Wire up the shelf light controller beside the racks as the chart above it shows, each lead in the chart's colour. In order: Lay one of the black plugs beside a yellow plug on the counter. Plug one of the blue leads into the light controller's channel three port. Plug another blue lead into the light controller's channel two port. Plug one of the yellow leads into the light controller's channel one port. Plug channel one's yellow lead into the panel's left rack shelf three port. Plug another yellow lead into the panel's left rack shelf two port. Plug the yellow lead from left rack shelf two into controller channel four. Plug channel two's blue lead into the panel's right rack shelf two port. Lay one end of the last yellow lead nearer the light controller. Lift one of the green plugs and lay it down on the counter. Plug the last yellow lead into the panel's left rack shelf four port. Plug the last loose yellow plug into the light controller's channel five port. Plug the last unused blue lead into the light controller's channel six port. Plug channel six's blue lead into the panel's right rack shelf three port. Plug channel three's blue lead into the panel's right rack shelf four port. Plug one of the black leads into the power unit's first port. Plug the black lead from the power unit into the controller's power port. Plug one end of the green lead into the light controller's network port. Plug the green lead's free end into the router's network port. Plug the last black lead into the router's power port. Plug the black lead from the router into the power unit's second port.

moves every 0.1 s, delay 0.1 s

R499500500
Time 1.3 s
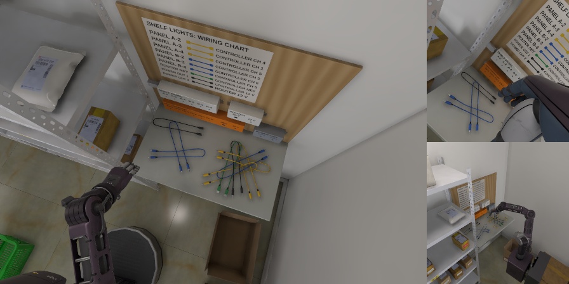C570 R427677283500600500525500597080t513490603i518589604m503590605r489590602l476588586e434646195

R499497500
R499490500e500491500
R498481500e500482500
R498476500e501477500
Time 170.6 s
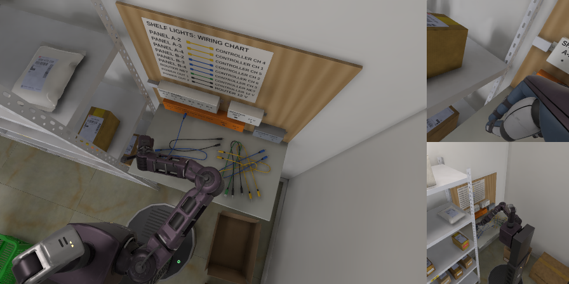C570 R419740332467594506502494600000t512532605i514544606m505537562r491534555l482533550e495686282

R519547497498498483500t500491500e493512506
R522555500497498483500
R519552502497498484500
R512542502498498487500
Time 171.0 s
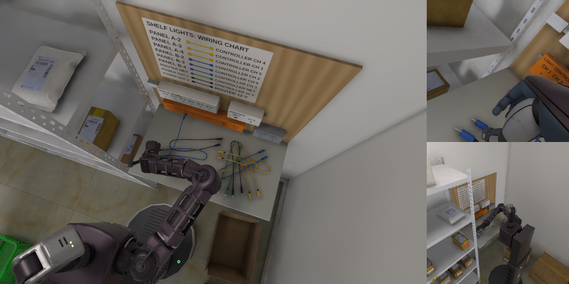C570 R427759331489599502498498600011t513522604i513556606m505537563r491534555l482533550e492690284

R505528501499499491500
R500513499500499495500
R499504499
R499500499
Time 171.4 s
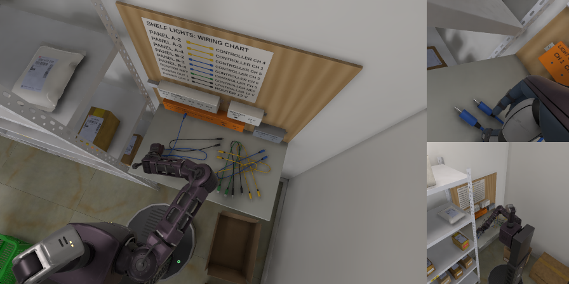C570 R430769332500600500496500600012t513522604i513556606m505537563r491534555l482533550e489696286

hold
hold
R495502499501500500500
R490505498503501500500
R487509498505500500500e492511504
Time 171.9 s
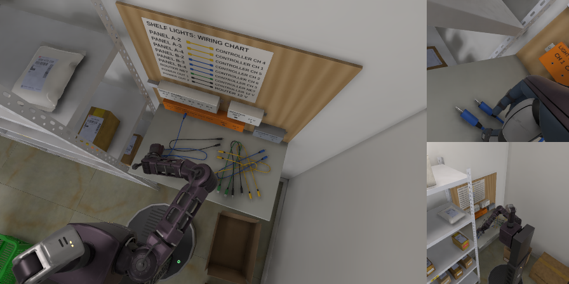C570 R429770332500600501496499600012t513522604i513556606m505537563r491534555l482533550e489696287

R488511498505500500500e491512504
R492512498503500500500
R495512499
R498510500
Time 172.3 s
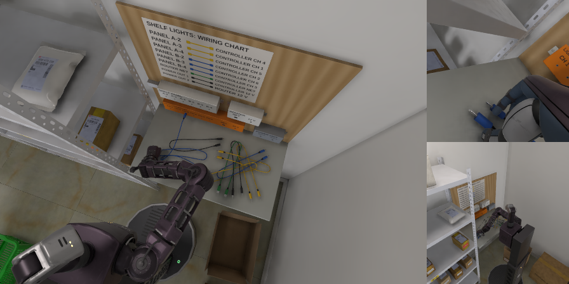C570 R425774331500600506496494600012t513522604i513556606m505537563r491534555l482533550e485701288

R499509500
R499506499
hold
hold
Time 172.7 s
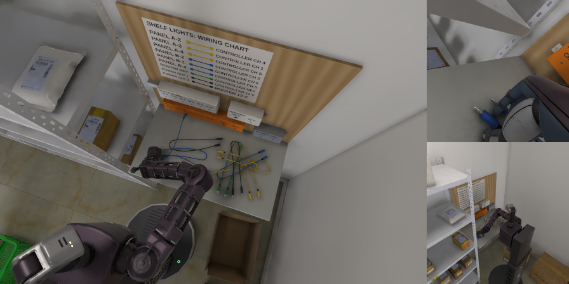C570 R425777331500600506496494600011t512522604i513556606m505537563r491534555l482533550e485704288

hold
R499503500
Rt500504501i500494500
hold
Rt500505500i500494499
Rt501507500i501493500
R500504501t501507499
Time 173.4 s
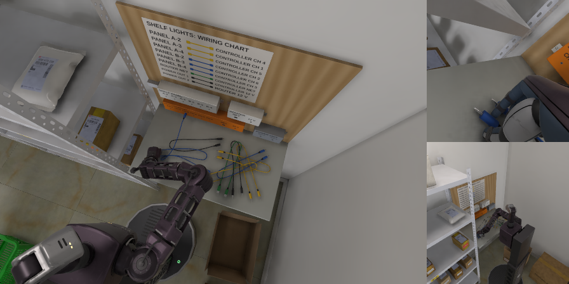C570 R425776331500600506496494600007t512524605i513551606m505537563r491534555l482533550e485704288

Rt501507499i501495500
Rt501504499
Rt501509498i501492497m500500499
Rt502514496i502487495m500500497r500500497l500500498
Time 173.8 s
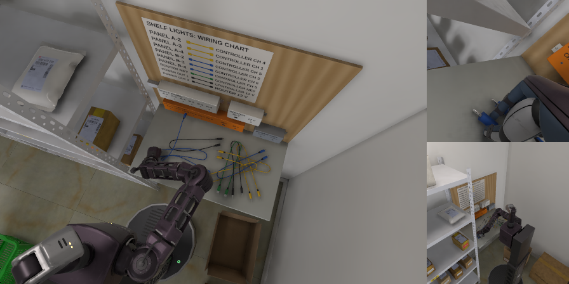C570 R425776331500600506496494600003t512526605i514548606m505537563r491534555l482533550e485704288

Rt502517495i503485494
Ri502487494m500500497l501500498
R500502501i501486494m500500497r500500498l501501498
R500499501r500500498
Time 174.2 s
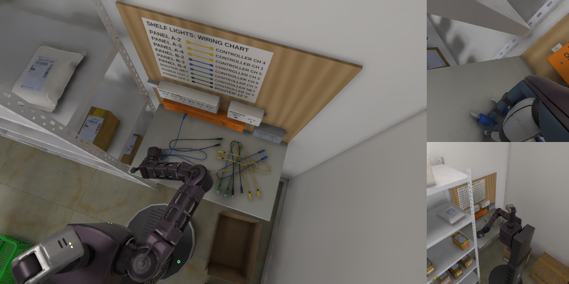C570 R425776331500600506496494600001t512527605i517545606m505537560r491534553l482533548e485704288

Rm500500497r500500498l500500498
R499499500
Rm500500497r500500498l500500498
hold
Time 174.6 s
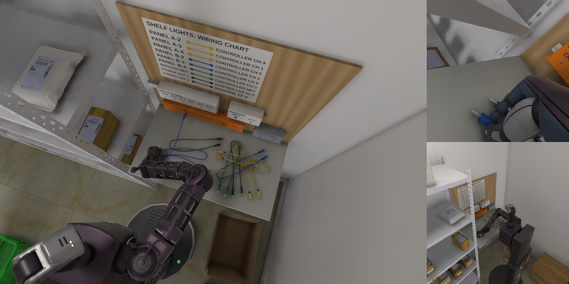C570 R426776331500600506496494600001t512528605i514546606m505537556r492534551l482533546e485704288

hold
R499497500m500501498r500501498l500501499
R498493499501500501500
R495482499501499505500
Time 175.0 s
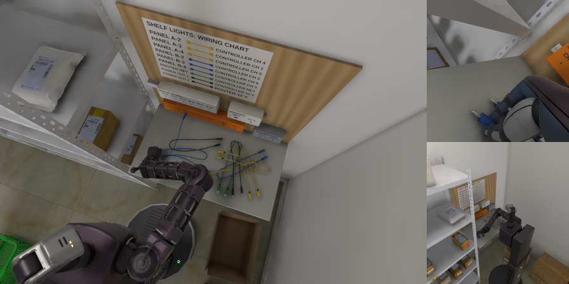C570 R425776331500600506496494600001t512528605i514546606m505537554r492534549l482534544e485703288

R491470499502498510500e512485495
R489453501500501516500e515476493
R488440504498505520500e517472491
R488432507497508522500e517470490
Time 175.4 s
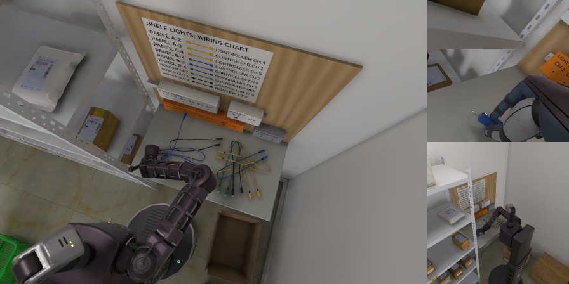C570 R422765331487599508496491600002t512528605i514546606m505538553r492535548l482534544e489698286

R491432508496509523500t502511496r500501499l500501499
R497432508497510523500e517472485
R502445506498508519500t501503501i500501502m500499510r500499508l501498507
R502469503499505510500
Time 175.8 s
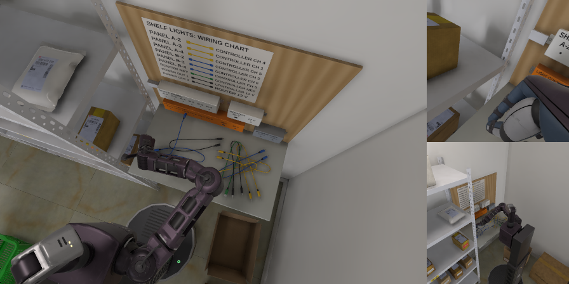C570 R419738335459591508511497599000t512533604i515541604m505538553r492536547l482535543e496687281

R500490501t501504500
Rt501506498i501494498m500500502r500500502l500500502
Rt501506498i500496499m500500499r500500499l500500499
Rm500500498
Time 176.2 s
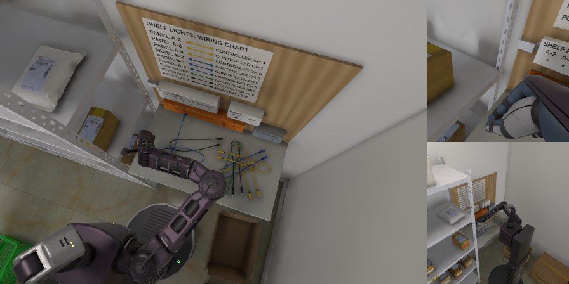C570 R419730336451587509515499599000t512533605i515542605m505537562r492534555l482533550e498683279

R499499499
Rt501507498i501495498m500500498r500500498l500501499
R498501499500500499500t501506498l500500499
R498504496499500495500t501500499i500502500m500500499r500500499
